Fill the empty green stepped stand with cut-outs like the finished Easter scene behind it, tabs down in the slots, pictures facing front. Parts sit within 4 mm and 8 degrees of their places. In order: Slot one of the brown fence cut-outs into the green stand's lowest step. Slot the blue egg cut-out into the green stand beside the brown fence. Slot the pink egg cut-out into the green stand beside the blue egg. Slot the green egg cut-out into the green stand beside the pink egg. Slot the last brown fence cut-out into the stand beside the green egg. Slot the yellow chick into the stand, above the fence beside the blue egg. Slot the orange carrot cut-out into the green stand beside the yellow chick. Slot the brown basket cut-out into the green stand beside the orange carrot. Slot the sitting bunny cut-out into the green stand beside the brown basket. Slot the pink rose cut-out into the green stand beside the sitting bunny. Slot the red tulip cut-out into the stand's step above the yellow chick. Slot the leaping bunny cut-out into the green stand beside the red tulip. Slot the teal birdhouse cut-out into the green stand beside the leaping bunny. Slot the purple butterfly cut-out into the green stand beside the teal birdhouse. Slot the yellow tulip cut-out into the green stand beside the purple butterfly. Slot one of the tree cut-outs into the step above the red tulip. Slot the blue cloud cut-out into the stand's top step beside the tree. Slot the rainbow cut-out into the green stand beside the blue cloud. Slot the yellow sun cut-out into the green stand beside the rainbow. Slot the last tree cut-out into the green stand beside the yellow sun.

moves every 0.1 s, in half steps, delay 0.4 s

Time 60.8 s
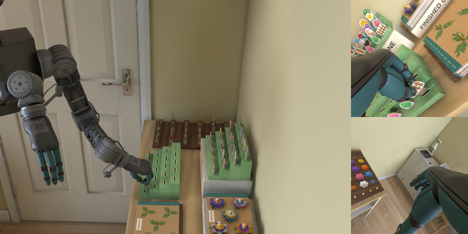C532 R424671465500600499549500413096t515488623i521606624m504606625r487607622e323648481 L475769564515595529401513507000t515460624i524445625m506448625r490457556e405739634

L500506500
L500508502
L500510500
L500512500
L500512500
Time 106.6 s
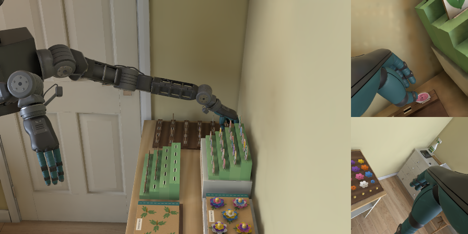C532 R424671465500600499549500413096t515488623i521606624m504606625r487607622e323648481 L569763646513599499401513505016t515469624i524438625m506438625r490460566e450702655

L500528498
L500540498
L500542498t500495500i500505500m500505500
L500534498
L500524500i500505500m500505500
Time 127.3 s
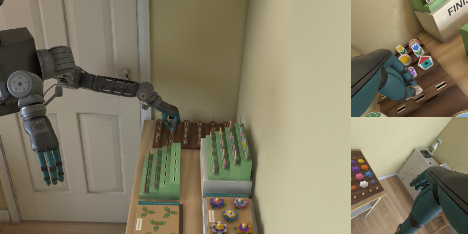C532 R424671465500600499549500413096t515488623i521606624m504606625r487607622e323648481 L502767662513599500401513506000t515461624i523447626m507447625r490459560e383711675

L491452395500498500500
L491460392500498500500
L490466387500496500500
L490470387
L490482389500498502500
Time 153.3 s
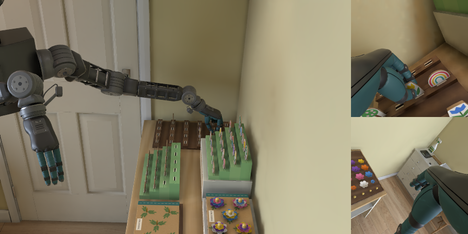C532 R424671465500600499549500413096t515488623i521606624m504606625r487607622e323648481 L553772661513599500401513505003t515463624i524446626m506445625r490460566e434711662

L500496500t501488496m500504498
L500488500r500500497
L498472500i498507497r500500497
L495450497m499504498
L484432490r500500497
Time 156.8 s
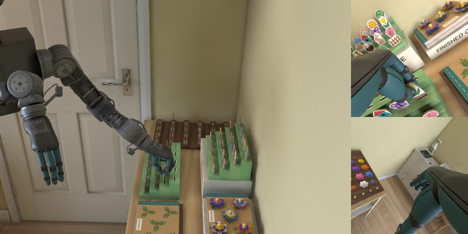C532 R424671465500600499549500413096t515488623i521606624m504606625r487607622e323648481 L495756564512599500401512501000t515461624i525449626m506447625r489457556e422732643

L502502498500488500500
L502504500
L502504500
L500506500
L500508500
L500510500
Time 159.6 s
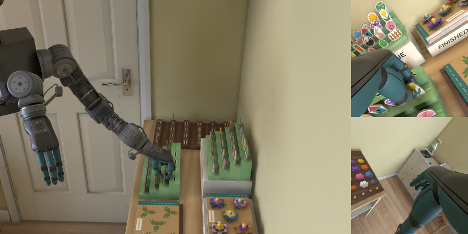C532 R424671465500600499549500413096t515488623i521606624m504606625r487607622e323648481 L495760564512599501401512494006t515464624i524443625m506442625r490460563e420733641

L519470572502500498500e493480550
L524484594504502499500e479474565
L526498606e468472569
L527506608504502501500
L527512608506502499500
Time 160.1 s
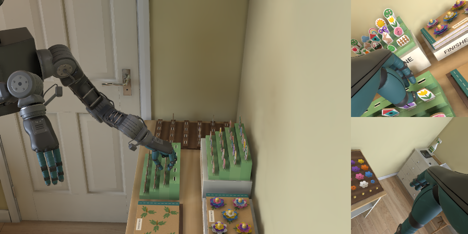C532 R424671465500600499549500413096t515488623i521606624m504606625r487607622e323648481 L496751568512599501401512494016t515468624i524438625m506438625r490460566e421732643

L529512609508502500500
L527514608508504500500
L527514608508504500500e465466546
L521514609508504500500e466464544
L516512610509504498500e465466539
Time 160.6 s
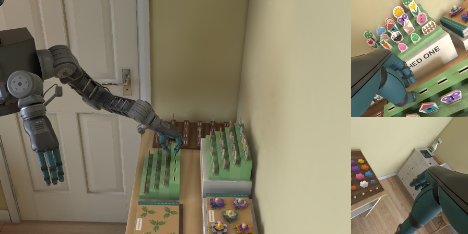C532 R424671465500600499549500413096t515488623i521606624m504606625r487607622e323648481 L503750594513599504401513497016t515468624i524438625m506438625r490460566e413725659

L510514611509502498500e461468538
L504514612508502500500e460470532
L498512610508504500500e452488514
L494514611508504500500e446506496
L488516610508504500500e447510490
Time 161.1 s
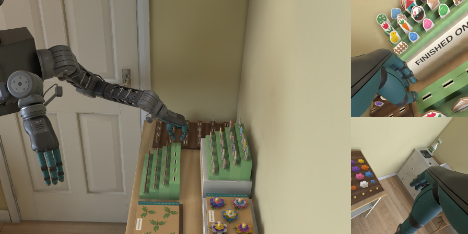C532 R424671465500600499549500413096t515488623i521606624m504606625r487607622e323648481 L509753622513599511401513501016t515468624i524438625m506438625r490460566e404717670

L484514609508502500500e451510489
L484514609506502499500e459496501
L484514609506502499500
L485512611506502499500
L486512608504502499500
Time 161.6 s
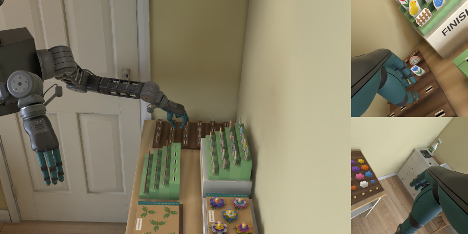C532 R424671465500600499549500413096t515488623i521606624m504606625r487607622e323648481 L509757651514597518401513505016t515468624i524438625m506438625r490460566e392714673

L488514592e486486507
L488514573502500500500e492500498
L491514547e497502497
L495510532
L498504516
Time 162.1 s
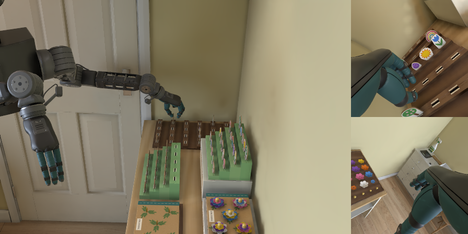C532 R424671465500600499549500413096t515488623i521606624m504606625r487607622e323648481 L505760679514596523401513508016t515468624i524438625m506438625r490460566e384708677

hold
hold
L500512498
L500524498502502500500
L500532498
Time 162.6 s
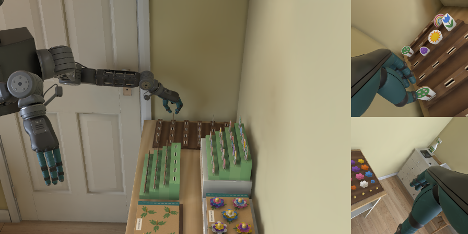C532 R424671465500600499549500413096t515488623i521606624m504606625r487607622e323648481 L503763692514596523401513508016t515468624i524438625m506438625r490460566e383708677

L500532498t500496500i500505500m500505500
L500528498
L500520500i500506500
Lt500497500i500506500m500505500
Lt500497500i500506500m500505500
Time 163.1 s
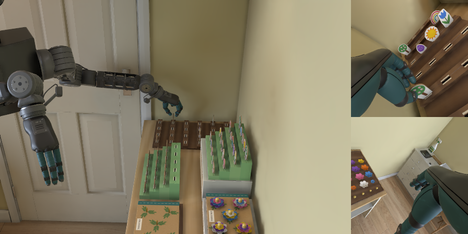C532 R424671465500600499549500413096t515488623i521606624m504606625r487607622e323648481 L503768691514596524401513509016t515468624i524438625m506438625r490460566e384709677

Li499506499m500505500
Lt500497500m500505500
Lt500499499i499502499m500501499
Lt500494498i499503499m500501499r500499498
Lt501489496i499505498m499503497r500500497
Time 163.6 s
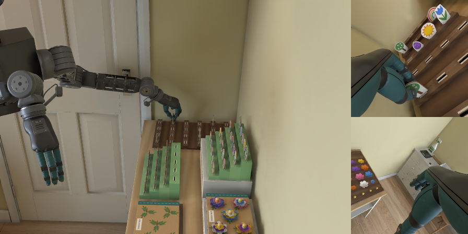C532 R424671465500600499549500413096t515488623i521606624m504606625r487607622e323648481 L504771691514596524401513509002t515463624i524447626m506446625r490460566e384711676

L500490500
L500476498m499504498r500500497
L501452496r500500497
L501434488r500500497e490500500
L502426466r500500497e490516488
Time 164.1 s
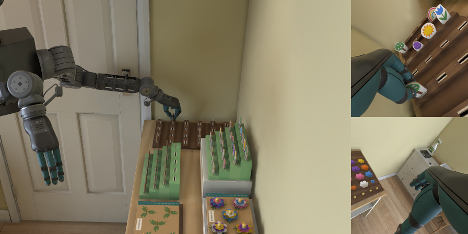C532 R424671465500600499549500413096t515488623i521606624m504606625r487607622e323648481 L503771691514596524401513509000t515462624i524448625m506447625r490460564e384711676

L504428437e495520485
L506442411500498500500m500504498r500499497e503520484
L507460397500496500500
L505478386
L508486383500496500500r500499499
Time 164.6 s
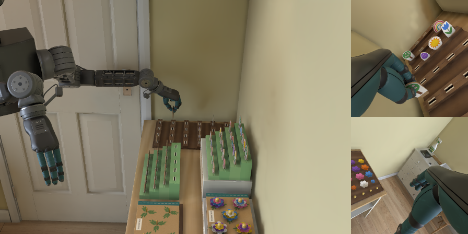C532 R424671465500600499549500413096t515488623i521606624m504606625r487607622e323648481 L503757686515596524401513509000t515462624i524449625m506447625r490460560e382710676

L508492383e531524480
L508494383500496500500e537522482
L506494382r499499499e543528475
L506496382498498502500e549534466
L505496384e551532464
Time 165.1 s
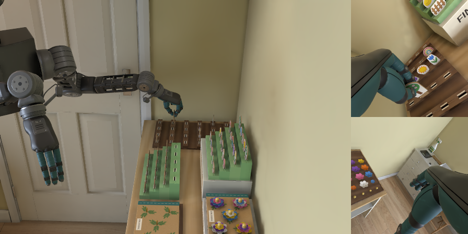C532 R424671465500600499549500413096t515488623i521606624m504606625r487607622e323648481 L505748659514596525401513506000t515462624i524449625m506447625r490458557e386718670

L506496391e551528462
L504500407500500500500e544522467
L505504430e535516473
L502512462e518510484
L502518484e504504493
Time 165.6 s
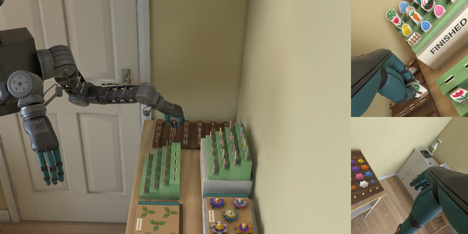C532 R424671465500600499549500413096t515488623i521606624m504606625r487607622e323648481 L506747629513596524401513504000t515462624i524449625m506447625r489457556e397725663

hold
L498506500
hold
hold
L500500500500498500500
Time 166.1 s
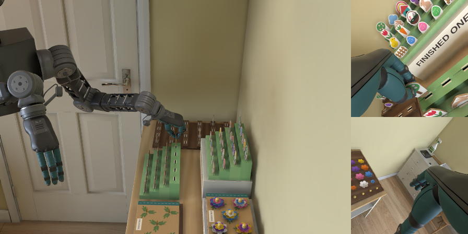C532 R424671465500600499549500413096t515488623i521606624m504606625r487607622e323648481 L507749617513596524401513504000t515462624i524449625m506447625r489457556e404729657

L502502502500496500500
L502504502500496500500
L502506502500496500500
L502508500
L500512500
L500512500
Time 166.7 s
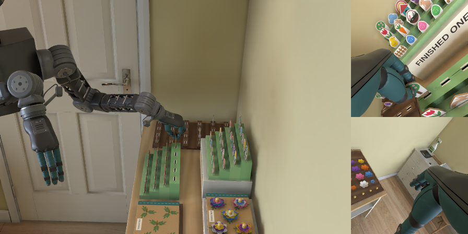C532 R424671465500600499549500413096t515488623i521606624m504606625r487607622e323648481 L507750617513596524401513502000t515462624i524449625m506447625r489457556e403729656

L500512500
L500512500
L500512500
hold
hold
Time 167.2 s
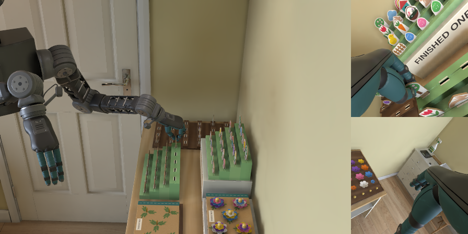C532 R424671465500600499549500413096t515488623i521606624m504606625r487607622e323648481 L507752617513596525401513501000t515462624i524449625m506447625r489457556e403729656

hold
Lt501493498i499504499m500503499
Lt500498500i500501500m500501500
Lt500501500i500499500m500499500
Lt500502500i500498500m500498500
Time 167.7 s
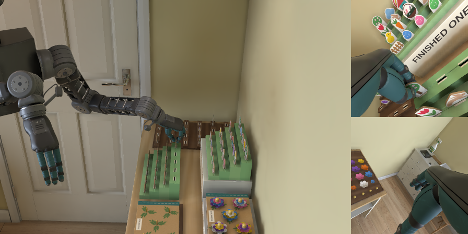C532 R424671465500600499549500413096t515488623i521606624m504606625r487607622e323648481 L507754617513596525401513501000t515462624i524449625m506447625r489457556e402730655

hold
hold
Li500497500m500498500r500500501
L498500500t500499500i500496500m500498500r500501505
L498498500m500498500r501503506
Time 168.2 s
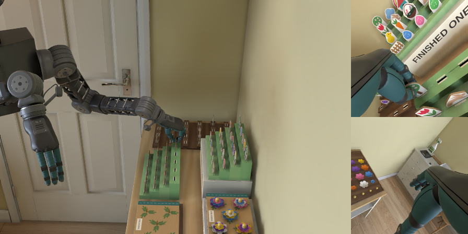C532 R424671465500600499549500413096t515488623i521606624m504606625r487607622e323648481 L507754617513596525401513501002t515464624i524447626m506446625r489457556e402730655

L498494500r501502507
L498486502t500505501i500495500m500494501r500501505
L500472502r500500504
L497460503m500496500
L491458514498502500500t500502500
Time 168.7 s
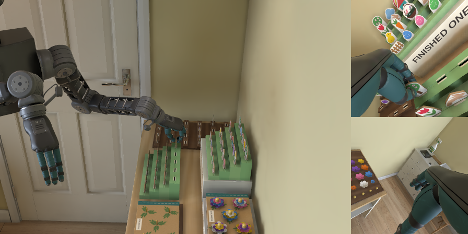C532 R424671465500600499549500413096t515488623i521606624m504606625r487607622e323648481 L507754617513596525401513500005t515463624i524443626m506443625r490459561e402730655

L478464532494502501500
L461486557489504502500e438476539
L450506575485504501500e410452562
L444524588482506500500e390442560
L443534592480506500500e383448537
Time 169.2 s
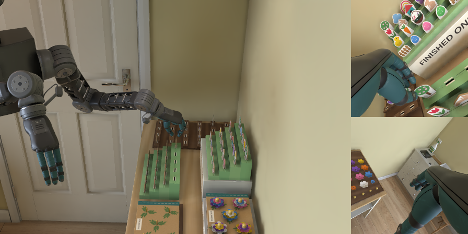C532 R424671465500600499549500413096t515488623i521606624m504606625r487607622e323648481 L505746619513596523401513501015t515468625i524438626m506438625r490460566e402729657

L442544587480506500500e389454518
L447550580484504500500e408454510
L461554563488502499500e438456513
L474552543492502498500e466454523
L485542521e488470518
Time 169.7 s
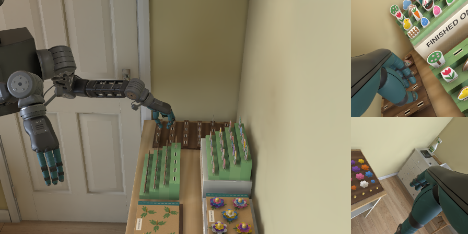C532 R424671465500600500549500413096t515488623i521606624m504606625r487607622e323648481 L492750638513599509401513504015t515469625i524438626m506438625r490460566e380718668

L493528511e497490505
L500514500498500502500e500502498
hold
L500500500500500500500
L500500500
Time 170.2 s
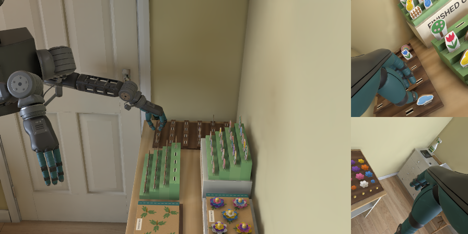C532 R424671465500600500549500413096t515488623i521606624m504606625r487607622e323648481 L484762650514599500401514506015t515469625i524438626m506438625r490460566e366708672

hold
L500502500
L500516500
L500530500
L500542500
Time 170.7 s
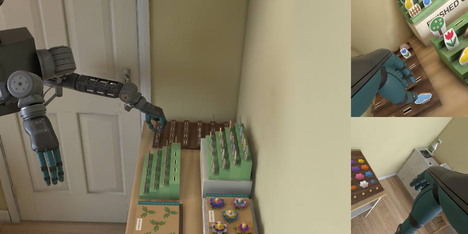C532 R424671465500600499549500413096t515488623i521606624m504606625r487607622e323648481 L484763650513599500401513505015t515469625i524438626m506438625r490460566e366708672

L500544500t500494500i500506500m500505500
L500536500
L500524500t500494500i499506500m500505500
L500510500t500495500i499506500m500505500
Lt500495500i500506500m500505500
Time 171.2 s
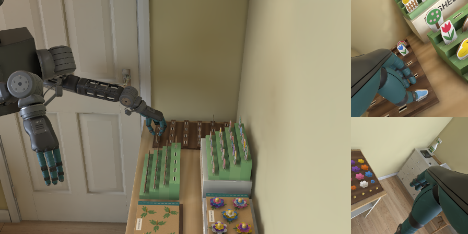C532 R424671465500600499549500413096t515488623i521606624m504606625r487607622e323648481 L484770650513599500401513505015t515469625i524438626m506438625r490460566e366710670

L500500500t500495500m500505500
Lt500497499i500503499m500501499
Lt501492497i498504498m500502498r500500499
Lt502487495i498505497m500504497r500500497
L500498500i498506497
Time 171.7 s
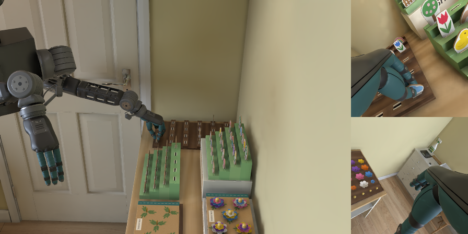C532 R424671465500600499549500413096t515488623i521606624m504606625r487607622e323648481 L484774650514599500401514505000t515462625i524447626m506446626r490460566e366712669

L500490500t502487496i498507498m499505498r500500497
L500476500t501488496i498508498r500500497
L503456497
L507438489r500500497
L514426472
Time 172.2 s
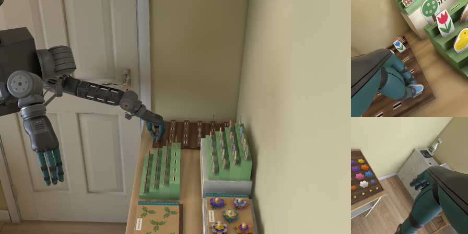C532 R424671465500600499549500413096t515488623i521606624m504606625r487607622e323648481 L484774650513599500401513505000t515460624i524447626m507446625r490460563e366712669

L523420454r500499497
L531422435
L535430424500498502500
L539438417500496502500r500499498
L542444413500496500500
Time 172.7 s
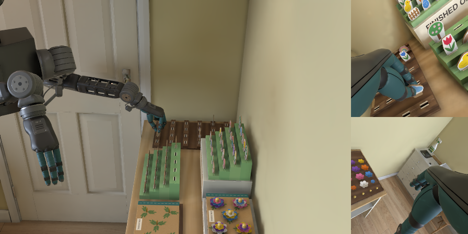C532 R424671465500600499549500413096t515488623i521606624m504606625r487607622e323648481 L486760647513599500401513505000t514460625i524448626m506446625r490460559e367709671

L542448411e599530489
L542456411500498500500e604524484
L542470413500496500500e599522477
L539490418e587520470
L531522433e559518472
